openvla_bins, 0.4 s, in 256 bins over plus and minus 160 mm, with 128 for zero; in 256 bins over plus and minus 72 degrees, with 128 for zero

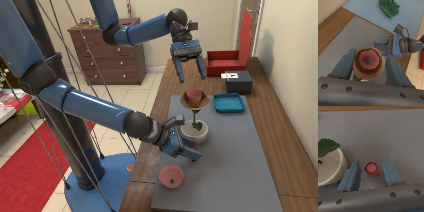R 118 146 702, 82 41 41, 13 56 -82, 46. L 111 -97 697, 21 95 -25, -98 19 -11, 64. Base. Camera 599, -9 -81 -57

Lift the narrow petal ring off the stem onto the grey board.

128 128 128 128 128 128 124 130 142 129 128 128 128 173 128 128 128
